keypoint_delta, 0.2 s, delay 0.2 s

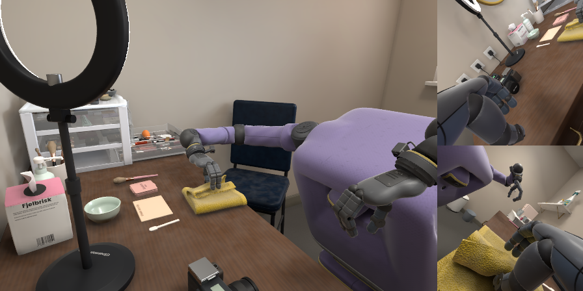R -18 380 770, 19 90 -40, 38 -44 -81, 40, tips 17 12 106, 26 68 106, 7 68 106. L 252 274 399, -9 100 0, 99 9 14, 29, tips 17 -18 106, 26 -62 106, 7 -62 106. Camera 420, 0 30 95, 100 -1 0

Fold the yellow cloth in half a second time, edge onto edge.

R498483506501499495497503503t500499500i500501500m500500500 L500500500496500499505500500t500500500m500500500
